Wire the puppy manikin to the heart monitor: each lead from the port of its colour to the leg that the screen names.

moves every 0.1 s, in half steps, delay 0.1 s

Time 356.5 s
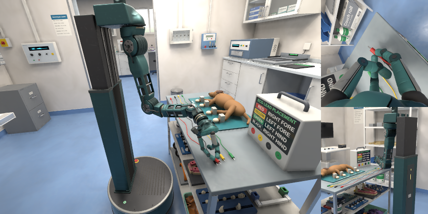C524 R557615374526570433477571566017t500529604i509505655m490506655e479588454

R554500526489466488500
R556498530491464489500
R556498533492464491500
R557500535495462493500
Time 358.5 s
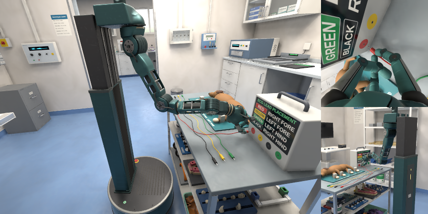C524 R609613418554584507416554507017t500529604i509505655m490506655e504579443

hold
hold
hold
R498498496502502501500
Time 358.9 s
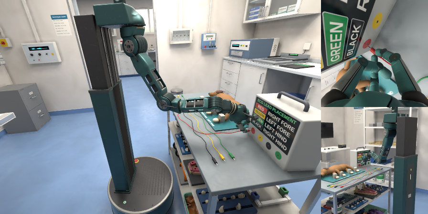C524 R610612418554584508416553506017t500529604i509505655m490506655e504579443

R497498492502504501500
R498498493
hold
hold
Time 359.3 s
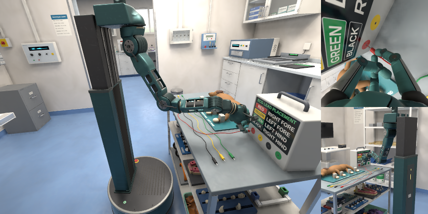C524 R609612417553584508415553508017t500529604i509505655m490506655e504579443

hold
R503500500499498502500
R506498500496496502500
R507498501497496500500
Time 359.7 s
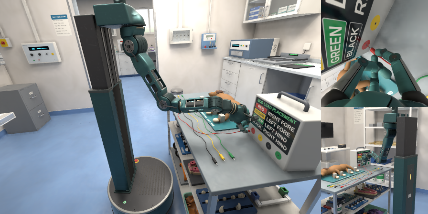C524 R610612417553585508415552506017t500529604i509505655m490506655e505578442

R507500501
R506500500
R504500501
R504500501
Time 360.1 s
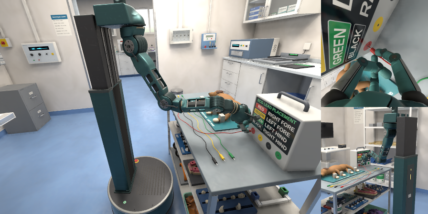C524 R611612417553585508415552505017t500529604i509505655m490506655e506578442

R506500500
R506500500
R506500500
R506500500
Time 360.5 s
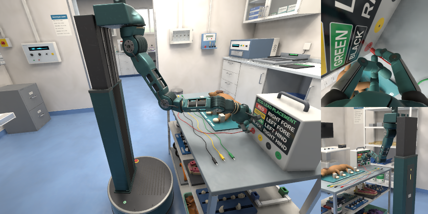C524 R612612417552585508415552505017t500529604i509505655m490506655e507577442

R507500501
R507500501
R507500501
hold
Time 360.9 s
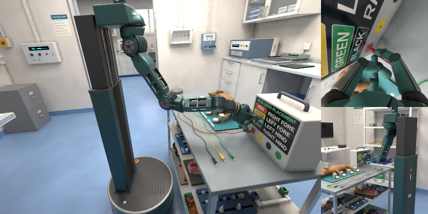C524 R613612417552585508415552505017t500529604i509505655m490506655e508576441

hold
hold
hold
hold
